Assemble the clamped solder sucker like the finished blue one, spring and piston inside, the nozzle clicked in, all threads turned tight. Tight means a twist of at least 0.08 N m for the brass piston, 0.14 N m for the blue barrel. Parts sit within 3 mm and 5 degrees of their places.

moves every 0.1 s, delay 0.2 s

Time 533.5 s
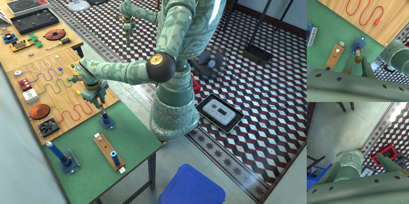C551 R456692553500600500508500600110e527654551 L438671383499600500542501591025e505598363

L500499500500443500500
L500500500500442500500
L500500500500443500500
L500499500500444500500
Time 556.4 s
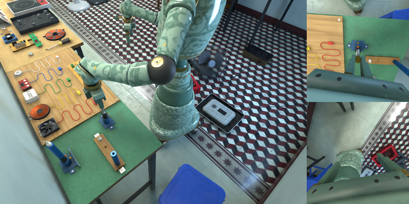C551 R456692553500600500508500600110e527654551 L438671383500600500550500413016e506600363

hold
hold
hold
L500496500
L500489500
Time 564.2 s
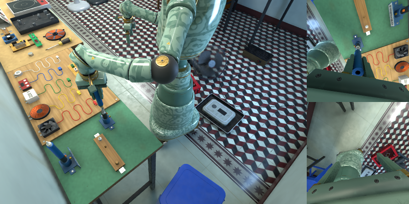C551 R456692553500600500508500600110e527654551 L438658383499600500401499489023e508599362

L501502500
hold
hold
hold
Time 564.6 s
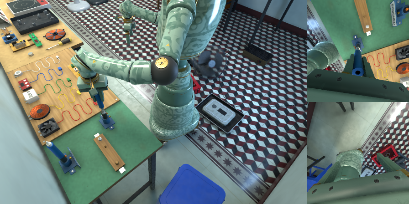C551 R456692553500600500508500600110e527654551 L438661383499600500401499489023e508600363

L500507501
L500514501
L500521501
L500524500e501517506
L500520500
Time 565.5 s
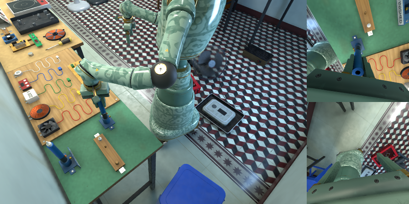C551 R456692553500600500508500600110e527654551 L438672383499600500401499489023e508607365

L500502500500506500500
L500502500500516500500
L500502500500533500500
L500502500500547500500
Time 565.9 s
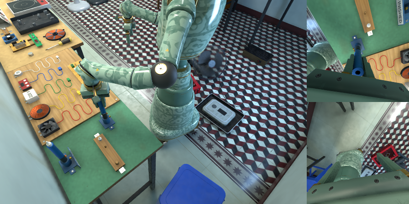C551 R456692553500600500508500600110e527654551 L438672383499600500400499492023e508607365

L500502500500555500500e501506503
L500502500500556500500
L500502500500557500500
L500502500500556500500
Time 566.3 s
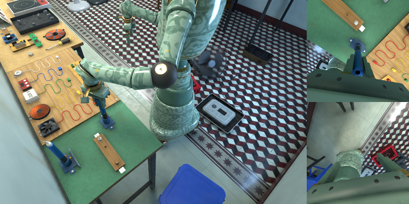C551 R456692553500600500508500600110e527654551 L438672383499600500414499550023e508608366

L500502500500556500500
L500502500500557500500e502506502
L500502500500557500500
L500502500500557500500
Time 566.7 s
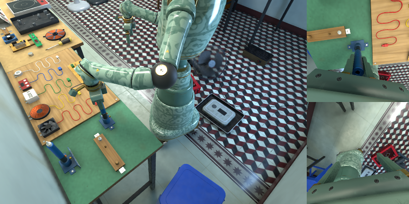C551 R456692554500600500508500600110e527654551 L438672383499600500478500597023e508609366

L500502500500557500500
L501502500500557500500e502506503
L501502500500557500500
L500502500500557500500
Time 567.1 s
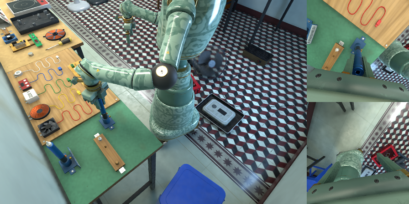C551 R456692554500600500508500600110e527654551 L438672383499600500556501583023e508611367

L500502500500556500500
L500502500500557500500e501506503
L500502500500556500500
L500502500500557500500
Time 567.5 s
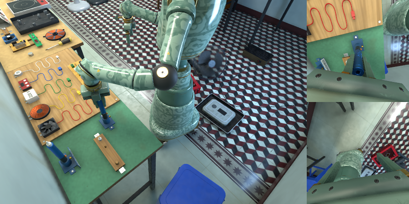C551 R456692553500600500508500600110e527654551 L438672383499600500599501514023e509612368

L500502500500557500500e501505502
L500502500500557500500
L500502500500556500500
L500502500500556499500e500506504
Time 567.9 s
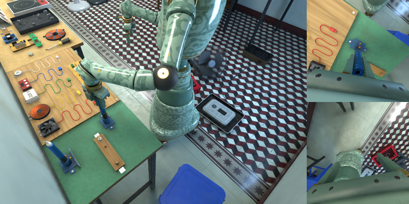C551 R456692554500600500508500600110e527654551 L438672383499600500578501437023e509614368

L500502500500556499500
L500502500500557500500
L500502500500557500500
L500502500500553499500e500506503
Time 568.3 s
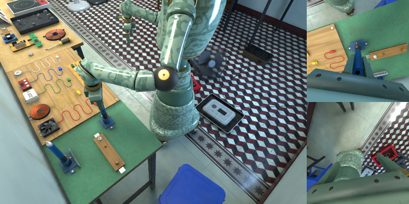C551 R456692553500600500508500600110e527654551 L438672383499600500508500400023e510615369

L500502500500535500500
hold
hold
hold
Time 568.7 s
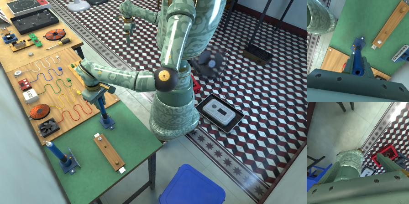C551 R456692553500600500508500600110e527654551 L438672383499600500442499418023e510617370

L500500500
hold
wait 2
L500501500500482500510
L500502500500463499509
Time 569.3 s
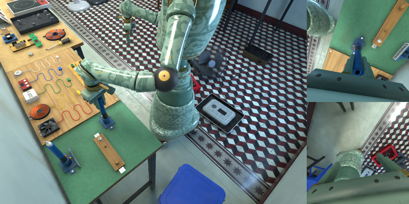C551 R456692553500600500508500600110e527654551 L438672383499600500441499420023e510617370

L500501500500450500500
L500500501499446500500e500499499
L500499500500444500500
L500499500500443500500
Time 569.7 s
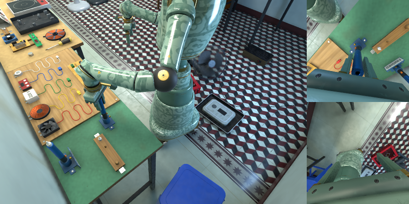C551 R456692553500600500508500600110e527654551 L438673383499600500482500402032e510616369

L500499500500443500500e500497499
L501500500500443500500
L501500500500443500500
L500499500500443500500
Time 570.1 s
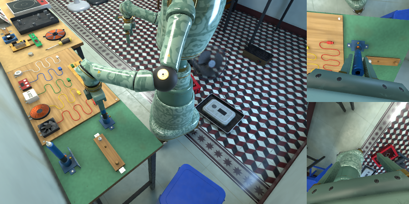C551 R456692553500600500508500600110e527654551 L438673383499600500560501420032e509615369

L500499500500443500500e499498499
L500499500500443499500
L501499501500442500500
L500499500499443500500
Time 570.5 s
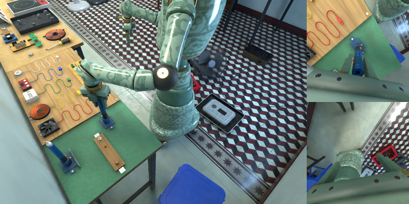C551 R456692553500600500508500600110e527654551 L438673383499600500600501491032e509613368

L501500500500443500500e499498499
L500499500500444500500
L500499500500444500500
L500499500500443500500
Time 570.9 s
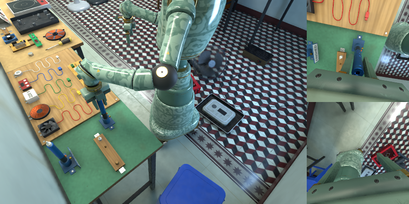C551 R456692553500600500508500600110e527654551 L438673383499600500572501569032e509611367

L501500500500443500500e500499500
L500500500500443500500
L500500500500443500500
L500499500500443500500
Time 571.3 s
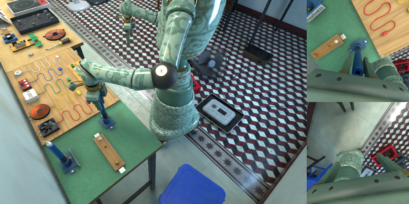C551 R456692553500600500508500600110e527654551 L438672383499600500498500600032e508610366

L501499500500442500500
L500499500500443500500e500498499
L500499501500443500500
L500499501500447500500
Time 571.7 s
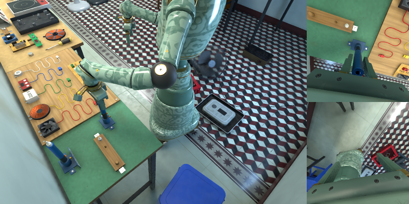C551 R456692553500600500508500600110e527654551 L438672383499600500424500565032e508608366

L501499500500466501500
hold
hold
L500500500
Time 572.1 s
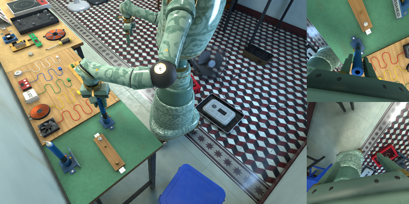C551 R456692553500600500508500600110e527654551 L438672383499600500400499501032e508607365

L500500500500503500468
L500500500500518500500
L500500500500536500500e500505502
L500500500500549500500
